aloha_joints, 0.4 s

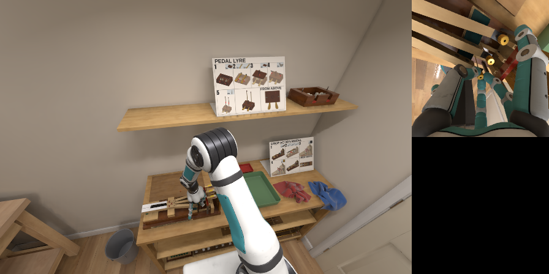R joints -20 39 116 -22 30 158, 493 109 993, 0 -20 -98, -47 -86 18, 9, tips 0 -12 146, 91 -29 144, 9 9 146, -5 12 146, -96 -31 143. Torso joints 876. Base. Camera 29 170 1838, 79 -17 -59, -21 -98 0
[-0.352, 0.686, 2.025, -0.385, 0.531, 2.756, 0.06, 0.000, -0.012, 0.146, 0.091, -0.029, 0.144, 0.009, 0.009, 0.146, -0.005, 0.012, 0.146, -0.096, -0.031, 0.143, 0.876, 0.000, 0.000, 0.000]

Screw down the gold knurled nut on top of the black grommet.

[-0.353, 0.687, 2.023, -0.387, 0.534, 2.758, 0.09, 0.000, -0.015, 0.146, 0.094, -0.030, 0.143, 0.011, 0.011, 0.147, -0.007, 0.015, 0.146, -0.097, -0.031, 0.143, 0.876, 0.000, 0.000, 0.000]
